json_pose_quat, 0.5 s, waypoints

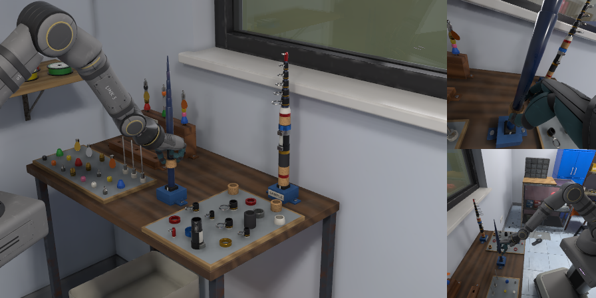R 591 -138 111, 38 32 -87, 64 -77 0, 13, tips 13 22 104, 13 57 105, 5 38 52. Base. Camera -677 -905 748, 83 41 -38, 43 -90 -2
{"arm": {"position": [0.591, -0.138, 0.111], "rotation": [0.089, -0.908, -0.328, -0.243], "gripper": 0.013, "thumb": [0.013, 0.022, 0.104], "index": [0.013, 0.057, 0.105], "middle": [0.005, 0.038, 0.052]}, "base": [0.000, 0.000, 0.000]}

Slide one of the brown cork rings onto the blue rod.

{"arm": {"position": [0.591, -0.138, 0.055], "rotation": [0.088, -0.906, -0.333, -0.245], "gripper": 0.000, "thumb": [0.013, 0.028, 0.103], "index": [0.014, 0.050, 0.104]}}
